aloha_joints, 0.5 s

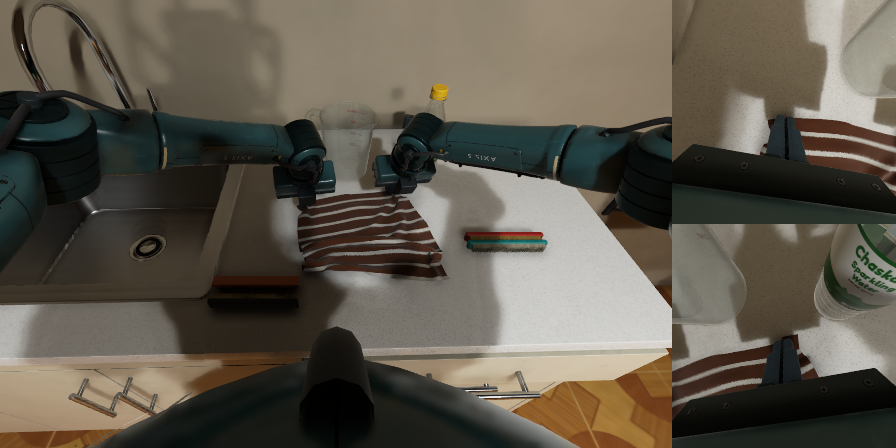R joints 83 22 -105 67 -108 52 47, 643 -124 926, 43 6 -90, 14 -99 -1, 2. L joints 87 12 -112 69 -107 60 76, 605 65 926, 37 6 -93, 17 -99 0, 2. Torso joints 476. Base. Head 0 48. Camera 107 0 1403, 67 0 -74, 0 -100 0
[1.524, 0.204, -1.960, 1.199, -1.871, 1.053, 1.331, 0.02, 1.447, 0.380, -1.833, 1.163, -1.889, 0.907, 0.821, 0.02, 0.476, 0.000, 0.000, 0.000, 0.002, 0.838]

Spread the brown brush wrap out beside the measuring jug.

[1.566, 0.227, -1.955, 1.276, -1.884, 1.083, 1.364, 0.03, 1.489, 0.419, -1.822, 1.244, -1.875, 0.954, 0.831, 0.03, 0.476, 0.000, 0.000, 0.000, 0.002, 0.836]
